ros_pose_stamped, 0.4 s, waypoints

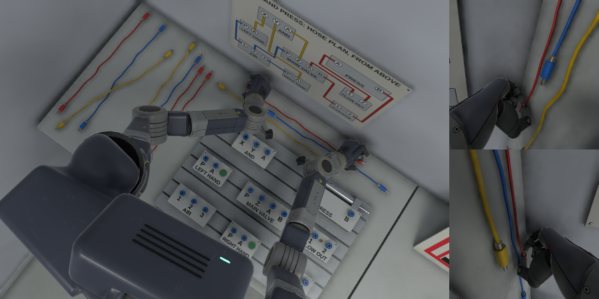R 612 -174 -18, 27 -67 -70, 93 36 1, 2, tips 16 34 106, 20 57 107, 6 44 64, -10 40 57, -21 40 52. L 550 255 -20, 5 60 -80, -100 7 0, 2, tips 16 -34 106, 18 -58 107, 6 -45 63, -10 -42 57, -22 -41 52. Base. Camera 146 -5 1237, 15 14 -98, 69 -72 0
right_pose: {position: {x: 0.6124, y: -0.1737, z: -0.0176}, orientation: {x: 0.522, y: 0.759, z: -0.216, w: 0.325}}
right_gripper: {position: 0.0016}
right_thumb: {thumb_x: 0.0164, thumb_y: 0.0338, thumb_z: 0.1064}
right_index: {index_x: 0.0197, index_y: 0.0573, index_z: 0.1073}
right_middle: {middle_x: 0.0062, middle_y: 0.0436, middle_z: 0.0640}
right_ring: {ring_x: -0.0096, ring_y: 0.0405, ring_z: 0.0571}
right_little: {little_x: -0.0214, little_y: 0.0403, little_z: 0.0521}
left_pose: {position: {x: 0.5504, y: 0.2555, z: -0.0198}, orientation: {x: -0.648, y: 0.693, z: 0.215, w: 0.234}}
left_gripper: {position: 0.0022}
left_thumb: {thumb_x: 0.0165, thumb_y: -0.0339, thumb_z: 0.1062}
left_index: {index_x: 0.0185, index_y: -0.0576, index_z: 0.1070}
left_middle: {middle_x: 0.0064, middle_y: -0.0445, middle_z: 0.0630}
left_ring: {ring_x: -0.0102, ring_y: -0.0418, ring_z: 0.0566}
left_little: {little_x: -0.0216, little_y: -0.0411, little_z: 0.0516}
base: {forward: 0.0000, left: 0.0000, turn_left: 0.000}

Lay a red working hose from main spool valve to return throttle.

right_pose: {position: {x: 0.6088, y: -0.1675, z: 0.0034}, orientation: {x: 0.524, y: 0.760, z: -0.214, w: 0.320}}
right_gripper: {position: 0.0005}
right_thumb: {thumb_x: 0.0183, thumb_y: 0.0429, thumb_z: 0.1012}
right_index: {index_x: 0.0206, index_y: 0.0485, index_z: 0.1029}
right_middle: {middle_x: 0.0062, middle_y: 0.0446, middle_z: 0.0624}
right_ring: {ring_x: -0.0101, ring_y: 0.0421, ring_z: 0.0560}
right_little: {little_x: -0.0215, little_y: 0.0416, little_z: 0.0509}
left_pose: {position: {x: 0.5461, y: 0.2491, z: 0.0005}, orientation: {x: -0.647, y: 0.695, z: 0.214, w: 0.230}}
left_gripper: {position: 0.0003}
left_thumb: {thumb_x: 0.0187, thumb_y: -0.0413, thumb_z: 0.1022}
left_index: {index_x: 0.0196, index_y: -0.0501, index_z: 0.1040}
left_middle: {middle_x: 0.0064, middle_y: -0.0446, middle_z: 0.0628}
left_ring: {ring_x: -0.0101, ring_y: -0.0430, ring_z: 0.0558}
left_little: {little_x: -0.0212, little_y: -0.0412, little_z: 0.0514}
base: {forward: 0.0002, left: 0.0000, turn_left: 0.000}
